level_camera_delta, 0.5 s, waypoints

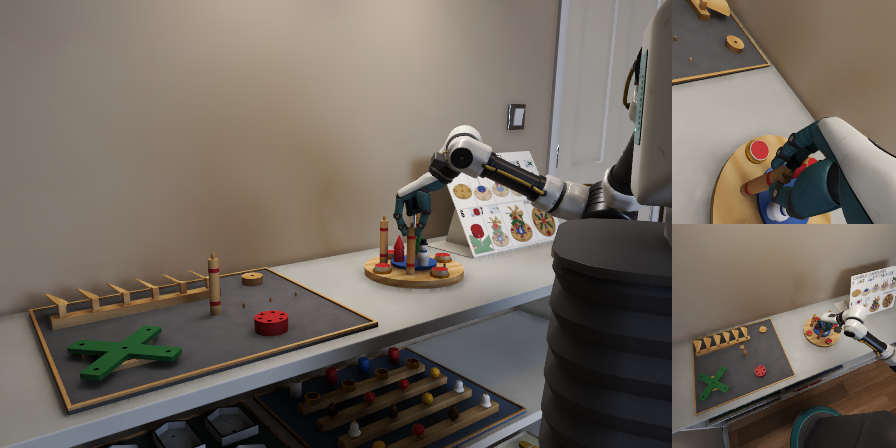R 173 259 1200, 0 100 1, -85 -1 52, 12, tips 14 34 124, 24 61 126, 6 61 126, -10 41 58, -22 41 52. Base. Camera 1205, 0 20 98, 100 0 0

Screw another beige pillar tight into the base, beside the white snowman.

R498499499500627500488t502510497i499494498m500495498r500501499l500501499 B500500500
